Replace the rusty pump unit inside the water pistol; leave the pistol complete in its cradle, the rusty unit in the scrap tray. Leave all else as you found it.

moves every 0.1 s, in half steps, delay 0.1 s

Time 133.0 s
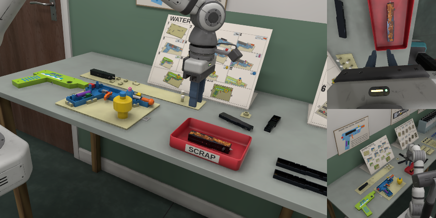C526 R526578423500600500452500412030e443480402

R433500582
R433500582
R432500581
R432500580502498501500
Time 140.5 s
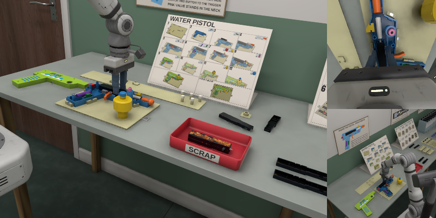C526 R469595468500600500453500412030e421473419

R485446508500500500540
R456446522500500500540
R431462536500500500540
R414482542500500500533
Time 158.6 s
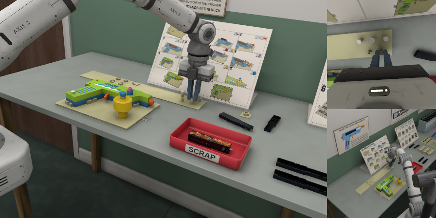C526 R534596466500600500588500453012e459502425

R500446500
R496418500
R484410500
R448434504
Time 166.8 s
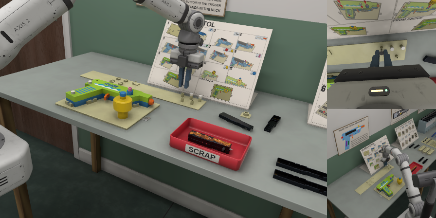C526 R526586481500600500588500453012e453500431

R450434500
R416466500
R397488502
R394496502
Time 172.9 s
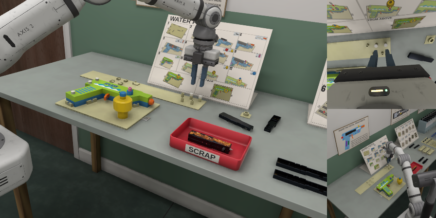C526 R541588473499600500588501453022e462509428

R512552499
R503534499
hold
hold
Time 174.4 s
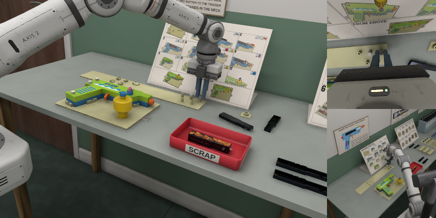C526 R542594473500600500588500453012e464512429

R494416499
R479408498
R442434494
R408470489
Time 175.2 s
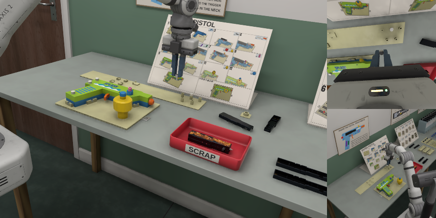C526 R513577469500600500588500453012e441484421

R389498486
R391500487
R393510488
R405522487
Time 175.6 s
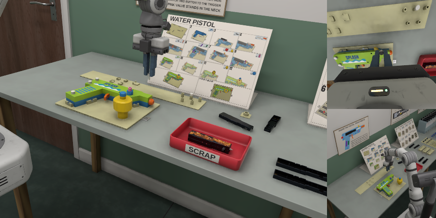C526 R489578466500600500588500453012e425474416

R441536491
R479546498
R497546501
R500534500
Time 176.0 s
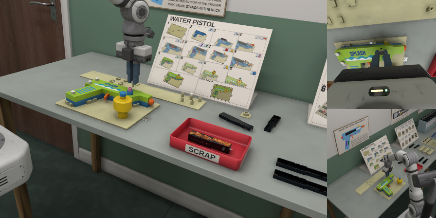C526 R481587465499600500588500453012e424474417

R500516500
hold
hold
hold
R500506500
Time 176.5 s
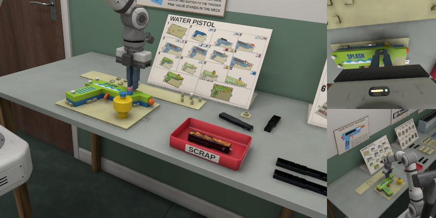C526 R481589465500600500588500453012e425474417

R500514500
R500516500
R500518500
hold
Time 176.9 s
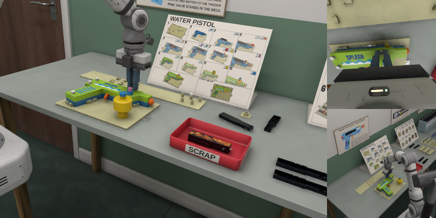C526 R481590465500600501588500453012e425475418

hold
R500506500
R500496500
R500494500
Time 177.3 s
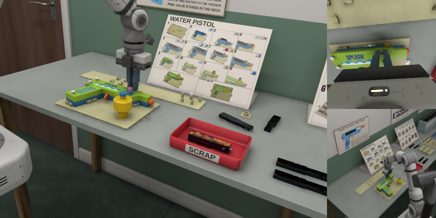C526 R481590465500600500588500453012e425475418

hold
hold
R500494500500500500510
hold
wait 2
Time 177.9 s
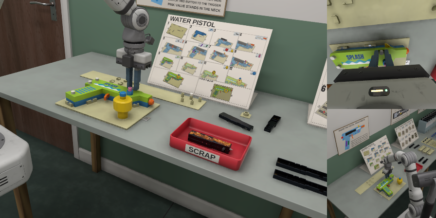C526 R481589465500600500588500453022e425474418

hold
hold
R501486498
R506462501
R531454505
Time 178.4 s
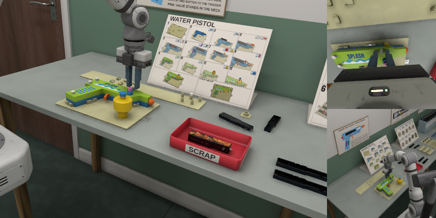C526 R482585465500600500588500453022e424474416

R569470514
R600490522
R608502524
R609504522
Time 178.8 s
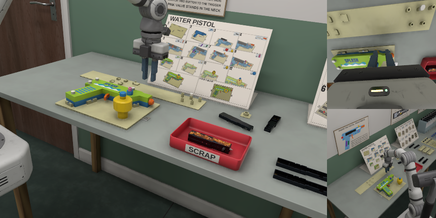C526 R500582469499600500588501453022e435480421

R610506523
R610508523
R609508525
R595522521
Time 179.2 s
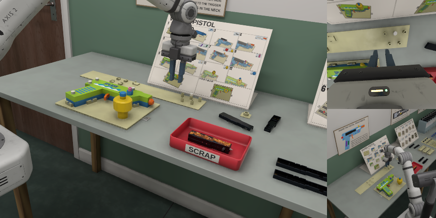C526 R527583475499600500588501453022e451495427

R569550514
R539562507
R516554504
R502534501
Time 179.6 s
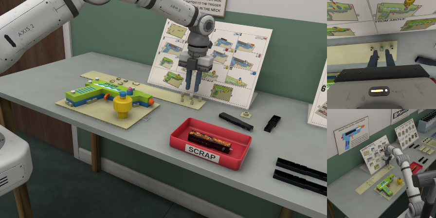C526 R535594477499600500588501453022e460507430

R498516499
hold
hold
R499498502500500500478
hold
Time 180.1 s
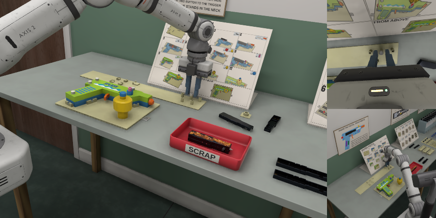C526 R534596477500600500588500453022e460508431

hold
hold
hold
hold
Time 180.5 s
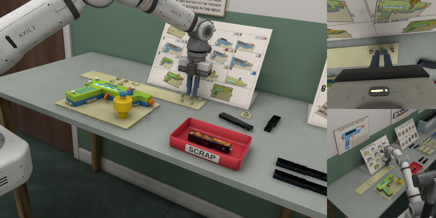C526 R534596477500600500588500453012e460508431

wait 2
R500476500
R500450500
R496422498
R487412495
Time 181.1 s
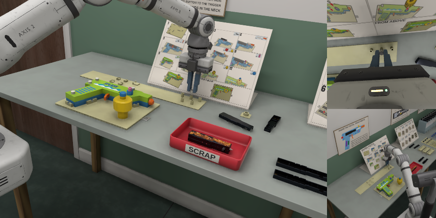C526 R534586477500600500588500453012e458505430

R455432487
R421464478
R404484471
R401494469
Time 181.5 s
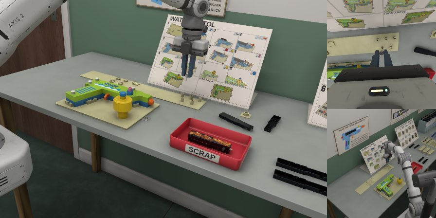C526 R522577474500600500588500453012e446490424

R400500471
R399500473
R400498471
R401498469
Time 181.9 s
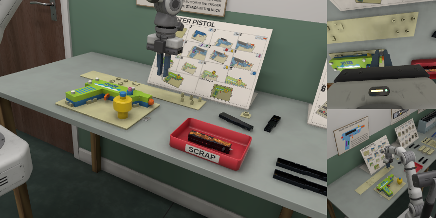C526 R501577467500600500588500453012e431477417

R400498471
R401500472
R408514473
R422530476
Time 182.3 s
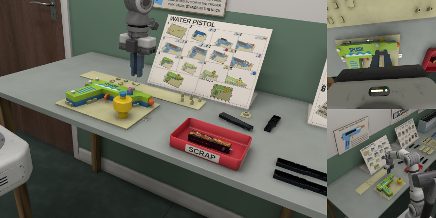C526 R479577461500600500588500453012e417469410

R453540486
R484542496
R500538500
R500530500
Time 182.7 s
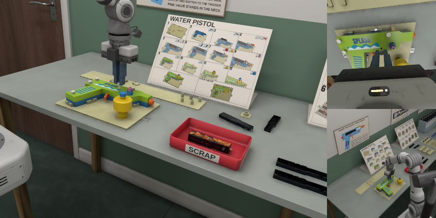C526 R471585458499600500588500453012e417469411

R498516499
hold
hold
hold
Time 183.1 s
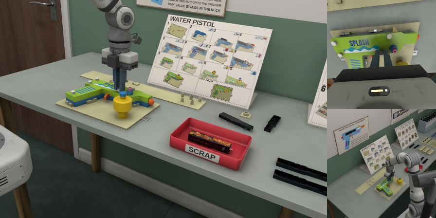C526 R471589458500600500588500453012e418470412

R500506500
R500514500
R500518500
R500518500
hold
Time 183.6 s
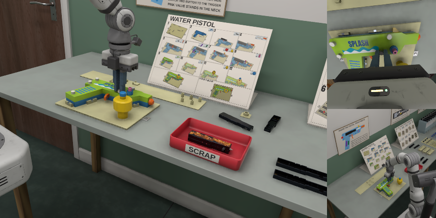C526 R471590458500600500588500453012e418470413

hold
R500506500
R500496500
R500494500
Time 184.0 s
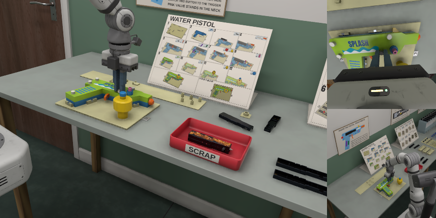C526 R471590458499600500588500453012e418470412

hold
hold
R500494500500500500510
hold
hold
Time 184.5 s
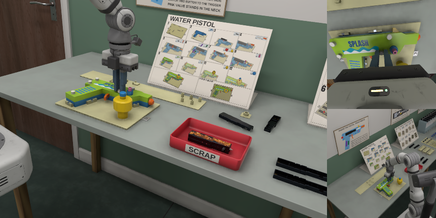C526 R471589458500600500588500453022e418470412

hold
R500488500
R498462499500498500500
R499444497500478500500
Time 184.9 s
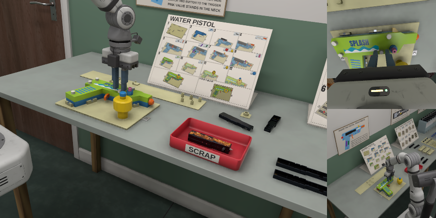C526 R471585458500600500589500454022e416469411

R500442496500442500500
R504454488500418500540
R506466476500410500540
R505480464500410500540
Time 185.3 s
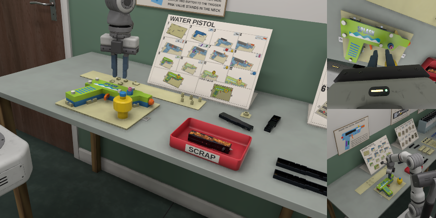C526 R471575456500600500600500505030e412467406

R508492455500410500540
R509500450500408500535
R509500448500408500500
R509500448500408500500
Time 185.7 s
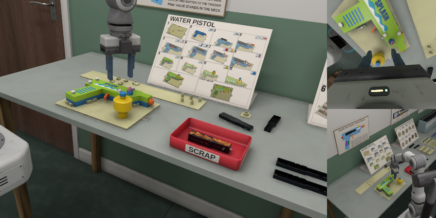C526 R473574445499600501574500567066e409466401

R510500447498410499500
R509504448498410499500
R508506455500408500500
R506512467500416500500
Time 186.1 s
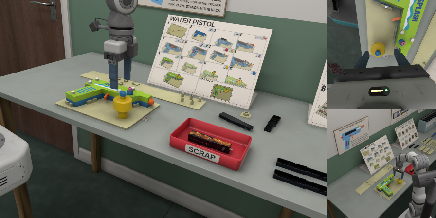C526 R475575434499600500507500600074e408465398

R505518482500430500500
R501516494500452500500
R500510500500478500500
hold
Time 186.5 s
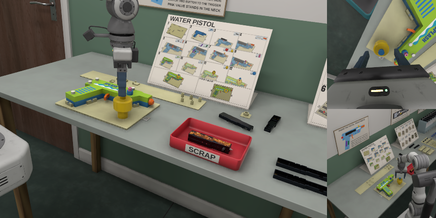C526 R476578432499600500479500598074e410465398

R500500500
R500498500500500500500
hold
R503508499
R508524498
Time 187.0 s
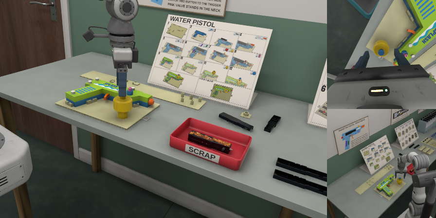C526 R476578432500600500478500598074e410465398

R510540498
R504550500
R500552500
R500546500
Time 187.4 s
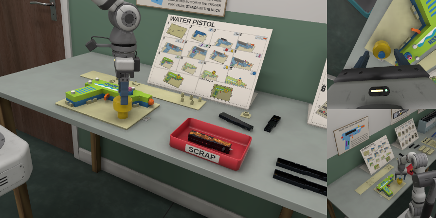C526 R477587432499600500478500598074e417467401

R500534500
hold
R500502500
hold
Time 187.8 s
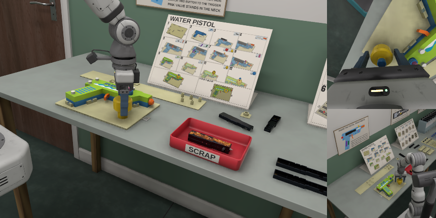C526 R477593432499600500478500598074e419468402

R500500500500500500470
hold
hold
hold
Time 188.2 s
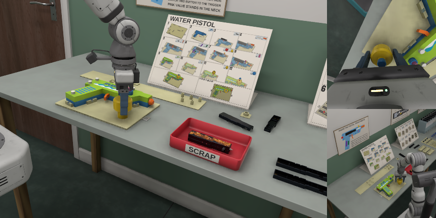C526 R477593432500600500478500598057e419468402

hold
hold
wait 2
R500474500
R501448503
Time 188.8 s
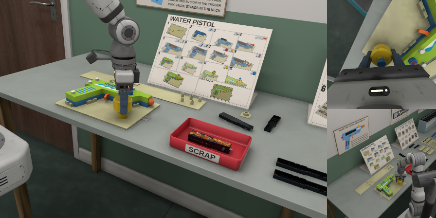C526 R477593432499600500478500598056e418468402

R502424517
R503418538
R507434567
R507462588500500500500
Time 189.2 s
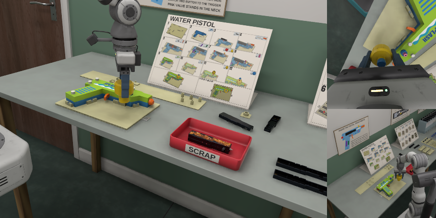C526 R478577438500600500479500598056e412466401

R509490589
R508506574
R504524543
R502538517
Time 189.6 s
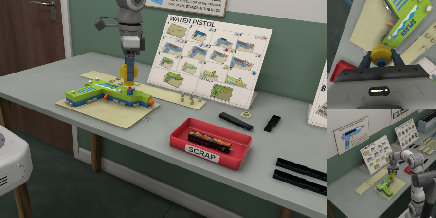C526 R479575455500600500478500598056e417469408

R499536502
R498526499
R500514500
hold
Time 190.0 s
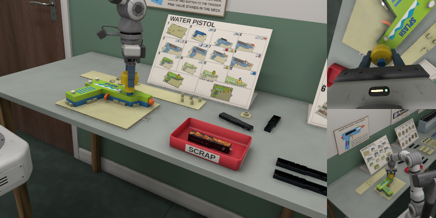C526 R480582456500600500478500598056e419470410

R498502499
hold
R498502499500506500500
R498502499500544500500
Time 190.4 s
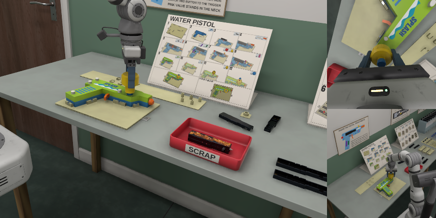C526 R480582456500600500480500598056e419470410

R498502499500586500500
R498502499500604500500
R498502499500608500500
R498502499500608500500
